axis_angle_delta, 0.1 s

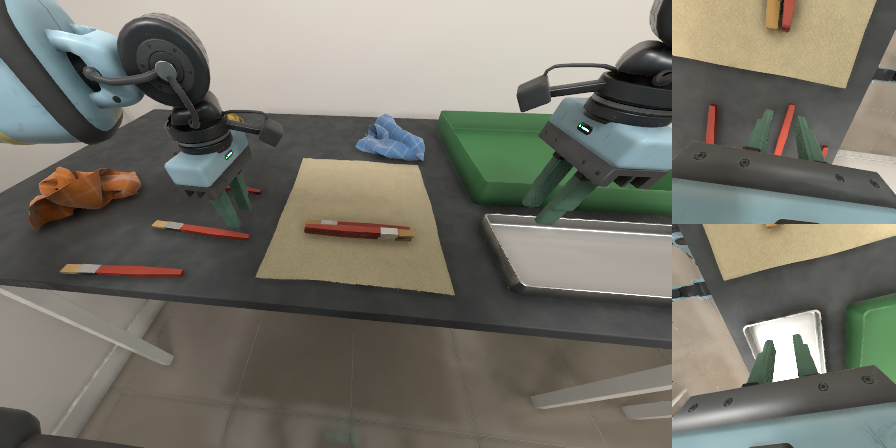R 511 -250 107, 0 0 -100, 100 0 0, 26. L 512 199 56, 1 -1 -100, -100 7 -1, 32. Base. Head 6 46. Camera 253 8 312, 69 7 -72, 10 -100 0

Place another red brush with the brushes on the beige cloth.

right position: 0.0 0.0 -0.1; rotation: -0.49 0.56 0.67 0.1
left position: -0.2 3.7 0.0; rotation: 0.71 0.21 -0.67 0.7; gripper: 3.2
base: 0.0 0.0 0.0
